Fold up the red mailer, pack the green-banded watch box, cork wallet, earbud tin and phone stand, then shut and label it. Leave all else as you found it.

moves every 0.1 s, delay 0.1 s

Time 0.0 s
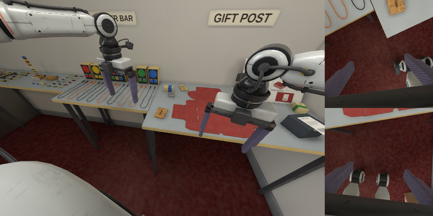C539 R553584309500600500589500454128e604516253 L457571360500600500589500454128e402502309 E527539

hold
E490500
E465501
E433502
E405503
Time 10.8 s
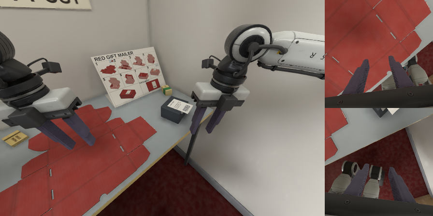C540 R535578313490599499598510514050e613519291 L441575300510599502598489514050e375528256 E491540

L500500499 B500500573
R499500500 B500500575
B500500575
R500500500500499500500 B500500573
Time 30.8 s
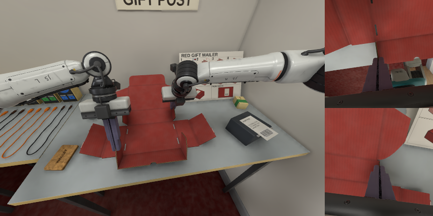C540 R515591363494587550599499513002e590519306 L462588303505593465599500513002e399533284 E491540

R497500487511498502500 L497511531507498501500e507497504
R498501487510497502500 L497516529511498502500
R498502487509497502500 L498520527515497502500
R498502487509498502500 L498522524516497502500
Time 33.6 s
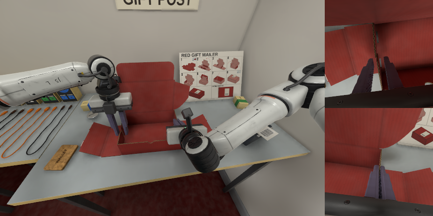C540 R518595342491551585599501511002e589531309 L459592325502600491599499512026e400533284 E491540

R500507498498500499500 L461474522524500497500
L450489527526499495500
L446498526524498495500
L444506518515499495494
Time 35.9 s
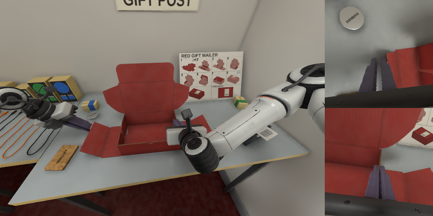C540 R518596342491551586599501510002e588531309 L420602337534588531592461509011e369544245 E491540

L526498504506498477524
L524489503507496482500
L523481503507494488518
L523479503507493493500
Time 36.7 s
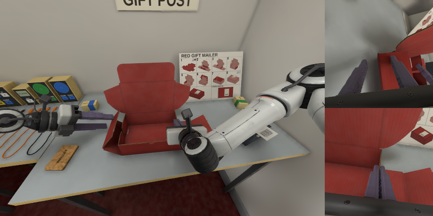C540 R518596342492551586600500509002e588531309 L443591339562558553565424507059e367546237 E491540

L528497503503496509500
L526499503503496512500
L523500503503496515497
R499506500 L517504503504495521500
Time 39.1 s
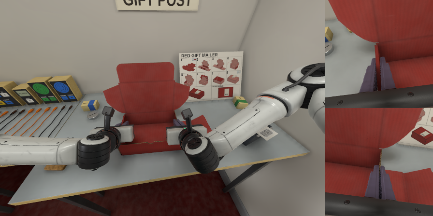C540 R518596342491551585599501510002e588531309 L458598341492557582600500509008e390546276 E491540

L499518502502500500500
L500523502e505499505
L500528502502500500500e510485511
L500531501e513477513
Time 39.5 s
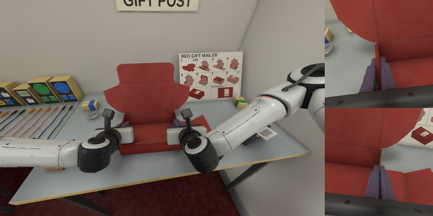C540 R518596343491551585599501510002e588531310 L458598342492553585600500509009e390546278 E491540

Re500500500 L499531501e514478512
L499530501e510490508
L498522502500500500506
L498513503
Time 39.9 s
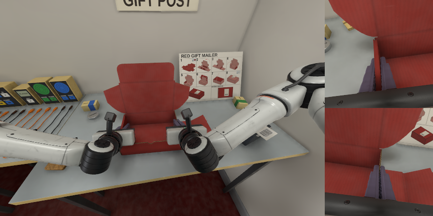C540 R518596343491551585600501510002e588531310 L458602341492556582600500509010e395533281 E491540

L498506504
L499505504
hold
L499505504504500500500
hold
L498504504
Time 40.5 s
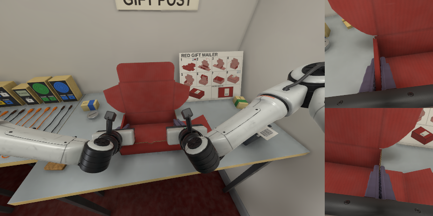C540 R518595342491551585600501510002e588531309 L458602341493558581600500509009e395532281 E491540

R499503501 L498503504
R499499500498499499524 L499502504
L499501504
R499498501497500499500 L498499504
R500490500487501498500 L498499503
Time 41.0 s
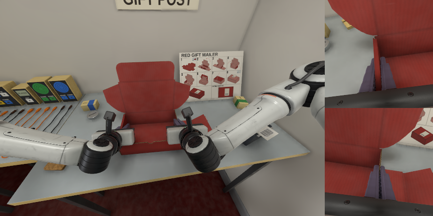C540 R518595342491552585599500510002e589530309 L458602341493557582600500509009e395532280 E491540

R503479499477501497500 L498500501
R503471494473500497500 L499499501
R504469493474500498495 L499499502
R517480506481499501500 L501499503
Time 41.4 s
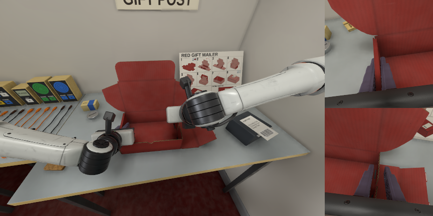C540 R519584340494577564600500509026e595519303 L458601341493555583600500509010e395532280 E491540

R532494523488498504494 L503499505500499500500
R541502532491497505496 L506500508500498500500
R541503533492497504494 L506501509
R541503531492497504496 L506501509500499500500
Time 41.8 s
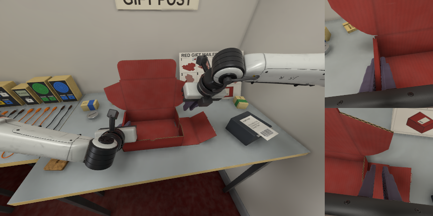C540 R533581350488587547599508512014e610520294 L459600344491555583599500511009e397533282 E491540

R542505529492497504500 L506500510500498500500
R546508524492498503500 L507500510
R548513517491498501500 L506500509501499500500
R549516512491498501500e509506491 L504500508501499500500
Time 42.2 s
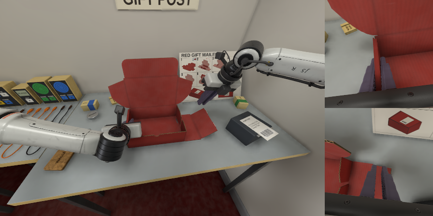C540 R553584362481592535598515514013e619526287 L462601348489555583599500513009e401533285 E491540

R546518508492499501500 L504500506500499500500
R528523504495499501500 L502502503500499500500
R508529501498500501500 L501504501
R499531500500500501500 L500506500
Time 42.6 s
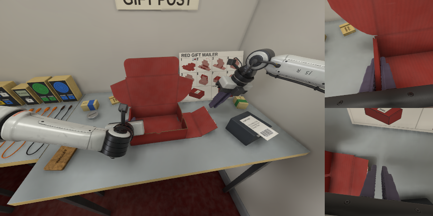C540 R568591365478594525597519514013e622530284 L464601350488555583599500514009e403534286 E491540

R498529500500500501500 L500507500
R499518500500500501500
hold
hold
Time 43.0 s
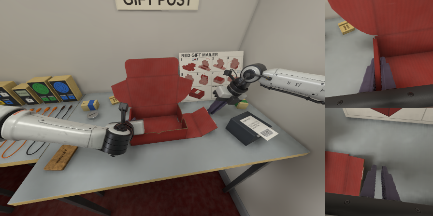C540 R568603365476594524597521514013e622534284 L464602350489557581599500514009e403533286 E491540

hold
R488499501499500509500
R476498501497500518500
R472497499497501522500
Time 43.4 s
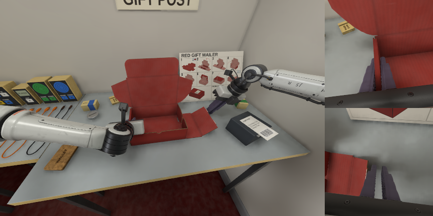C540 R564602365467592523594530514013e623534284 L464602351489557582599499514009e403533286 E491540

R471496498498501525503
R472498496499501525500
R473499496500502523521
R473490496502504520500
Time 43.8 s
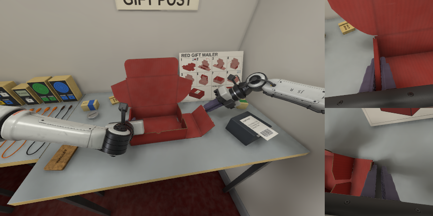C540 R553601364438575522578561511021e624540282 L463602350488557582599500514010e403534286 E491540

R468478495504504517518
R477479497505506510500e508497488
R475482497506507506510e505493493 L502504500
R473486497506506500500e502493497
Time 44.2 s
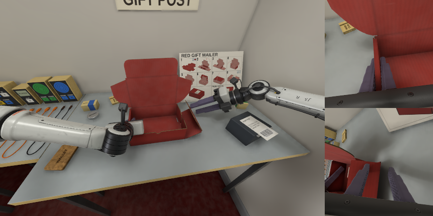C540 R543595363426560530565575509048e628542277 L463602350488557581599500514010e403534286 E491540

R473490496505505496500e498492505
R471493495505504494500e494489509
R471496495505504492500e491488514
R473498496505504490500e488485517
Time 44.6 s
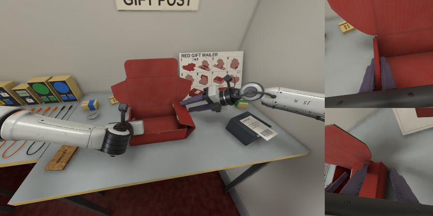C540 R529589361433560543570571510058e627539278 L463602350489557581599500514010e403534286 E491540

R476501497506504487500
R482505498510504480500
R489508499513505475493
R496512501515506473500
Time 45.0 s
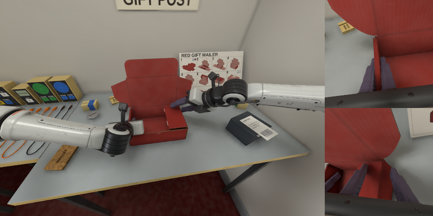C540 R520589359452568555586549514058e620532287 L464602350489557581599500514009e403533286 E491540

R500515502516505473474 L501504500
R504517503516504477500
R507518503515502481460
R509515502512501488470
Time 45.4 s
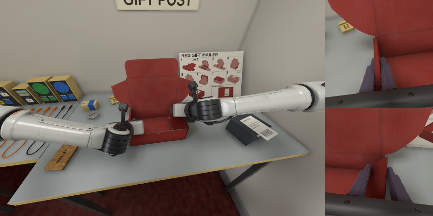C540 R520595360482565574598511514030e606531300 L463602350489558581599500514010e403533286 E491540

R508513501507500494490
R506512501501500497490
R505511501498501499492
R504510501497500499493
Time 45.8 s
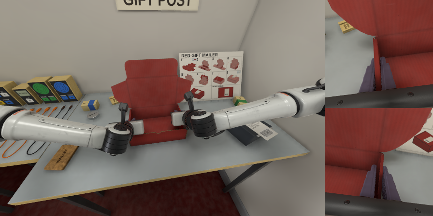C540 R522598360488557581599500515016e601534303 L464602350489558581599500514010e403534286 E491540

R503506501498500499484
hold
hold
R503504501
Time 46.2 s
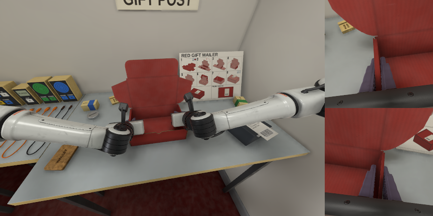C540 R522598360488558581599500515016e601534303 L464602350489558581599499514009e403534286 E491540

hold
hold
hold
hold
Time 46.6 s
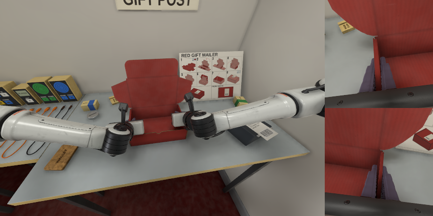C540 R523599360488558581599500515010e601534303 L464602350489557581599500514009e403534286 E491540

hold
hold
hold
hold
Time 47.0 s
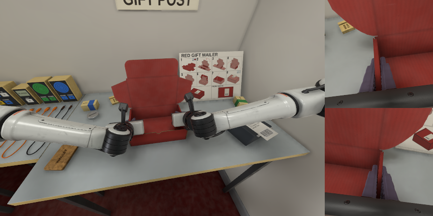C540 R523599360488558581599500514009e601534303 L464602350489557581599500514009e403534286 E491540

hold
hold
hold
hold
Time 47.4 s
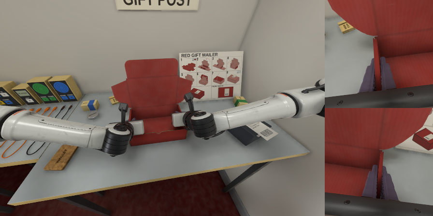C540 R523599360488558581599500514008e601534303 L464602350489557581599500514009e403534286 E491540

hold
R500508502501500501506
R499513503503500501500
R500517503e495510503
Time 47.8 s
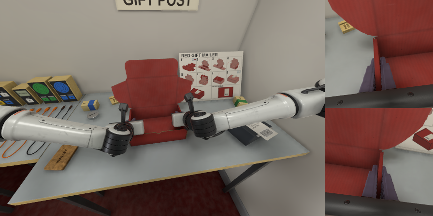C540 R523599360488558581599500515009e601535303 L464602350488557581599500515009e403534287 E491540

R500522502502500500500e494508504
R499527502500500500500e490502506
R500530502e484492508
Re488495506
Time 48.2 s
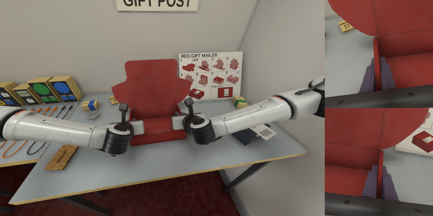C540 R522600361488552585599500515009e599535305 L463602351488557581599500515009e403534287 E491540

R501527501
R501517503500500500506
R500507504
R500506504
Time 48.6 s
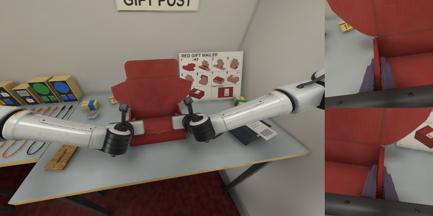C540 R523602360488557581599500515010e598529305 L464602350488557581599500515009e403534287 E491540

hold
hold
R500506504504500501516 L501503502504501501516
hold
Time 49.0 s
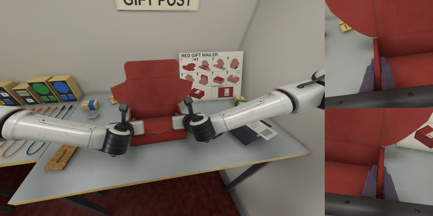C540 R522602360488557581599500515019e598529305 L463602350488557581599500515009e403534287 E491540

hold
hold
hold
hold
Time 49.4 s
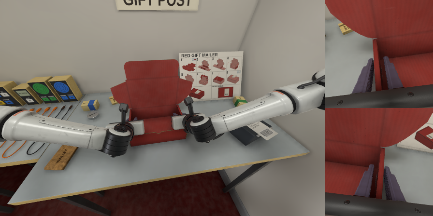C540 R522602360487556582599500516025e598530305 L464602351489556582599500514025e403534287 E491540

R503499500500501499500 L499498498499499500500
R504485494495501499500 L499483493494499499500
R503469489490501498500 L499467489489499499500
R503462485484500497500 L500461486483499498500
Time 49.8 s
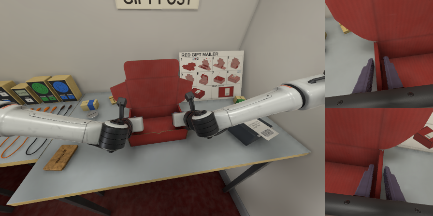C540 R523597357488562578599500515025e599526303 L464596348489562577599500515025e402530285 E491540

R502465486481500498506 L499465486480500497506
R499472487481500499500 L496473486481501495500
R497477487482499500511 L494479487483501494512
R497478487483499500500e497483494 L494481487484501495500
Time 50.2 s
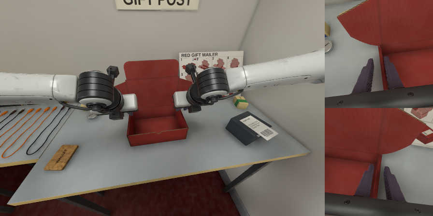C540 R524584352490579561599501515025e602513297 L463583343492580559599499515026e397518279 E491540

R495482481477499501513 L489484481480501492513
R488489468468499504500 L478490469472502487500
R485494469471499505500 L479495470475503487500
R492497484486499503500 L490498484487502493500
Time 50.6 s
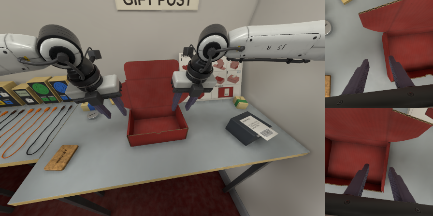C540 R521576343487595528598509515049e599508297 L457576333505595530599490514050e390517273 E491540

hold
R501501499
hold
hold
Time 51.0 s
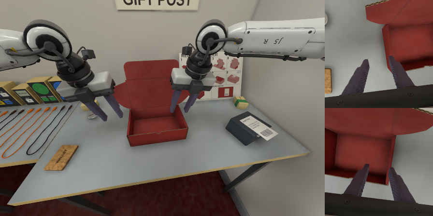C540 R519575338484597516598514514049e598509298 L454575329511597519598486514050e388519271 E491540

B501500499
B509500493
B522500483
R500502503499500500500 B530499477
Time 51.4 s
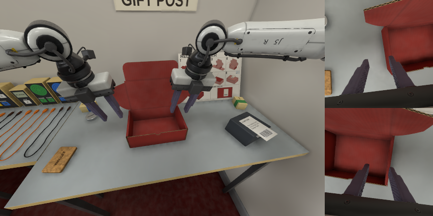C540 R519575339484597516598514514049e598509298 L454575330511597520598486514050e388519269 E491540

B526499480
R500500499 B513500491
hold
hold
